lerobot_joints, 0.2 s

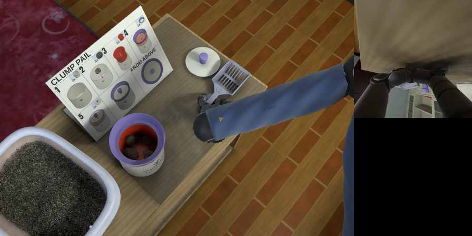R joints 123 42 -146 117 -74 -36 117, 781 -520 22, 48 -57 -66, 73 68 -6, 0, tips 0 -1 164, 15 -26 118, -15 32 179. Torso joints 532. Base. Camera 444 -28 1173, 30 -26 -92, -65 -76 0
{"j1.pos": 123.0, "j2.pos": 42.1, "j3.pos": -146.2, "j4.pos": 116.6, "j5.pos": -74.3, "j6.pos": -35.7, "j7.pos": 116.9, "grip.pos": 0, "thumb_x.pos": 0.0, "thumb_y.pos": -1.4, "thumb_z.pos": 163.5, "index_x.pos": 15.2, "index_y.pos": -25.6, "index_z.pos": 118.4, "middle_x.pos": -15.2, "middle_y.pos": 32.5, "middle_z.pos": 178.6, "t1.pos": 531.7, "forward.pos": 0.0, "left.pos": 0.0, "turn_left.pos": 0.0}

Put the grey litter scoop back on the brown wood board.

{"j1.pos": 122.9, "j2.pos": 42.1, "j3.pos": -146.2, "j4.pos": 116.5, "j5.pos": -74.2, "j6.pos": -35.6, "j7.pos": 116.6, "grip.pos": 0, "thumb_x.pos": 0.0, "thumb_y.pos": -13.4, "thumb_z.pos": 166.5, "index_x.pos": 15.2, "index_y.pos": -25.6, "index_z.pos": 119.4, "middle_x.pos": -15.2, "middle_y.pos": 43.5, "middle_z.pos": 178.6, "t1.pos": 531.5, "forward.pos": 0.0, "left.pos": 0.0, "turn_left.pos": 0.0}
